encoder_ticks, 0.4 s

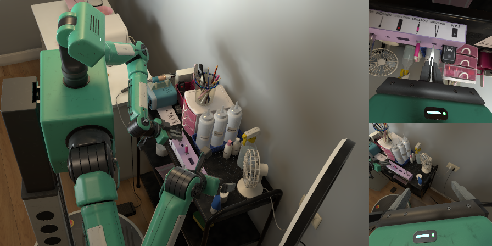R joints 7 63 27 143 -92 86 -8, 419 -318 461, 60 43 -67, 73 -63 25, 110. L joints 47 41 -105 130 -18 -98 106, 437 156 126, 83 11 -54, -13 99 -1, 9. Torso joints 766. Base. Camera 91 -1035 1527, 20 66 -73, 97 -21 8
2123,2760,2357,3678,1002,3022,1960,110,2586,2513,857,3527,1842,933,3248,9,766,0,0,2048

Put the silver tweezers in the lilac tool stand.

2123,2760,2357,3678,1003,3022,1960,110,2581,2507,845,3509,1802,927,3250,0,766,0,0,2048
